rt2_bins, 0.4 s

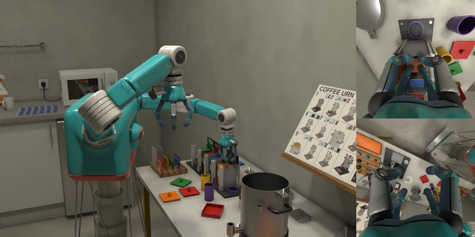R 313 -392 477, 0 0 -100, 0 100 0, 60, tips 0 -37 123, 36 0 123, 0 36 123, -36 0 123. L 555 122 160, 5 4 -100, -46 -88 -5, 15, tips 0 14 123, 14 0 123, 0 -15 123, -14 0 123. Base. Camera 336 -1559 784, -1 97 -24, 100 0 -2

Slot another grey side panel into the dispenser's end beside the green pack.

0 128 128 128 128 128 128 135 128 128 128 128 128 128 128 128 128 128 128 128 97 167 159 125 132 81 224 128 128 128 128 128 128 128 128 128 128 128 128 128 128 128
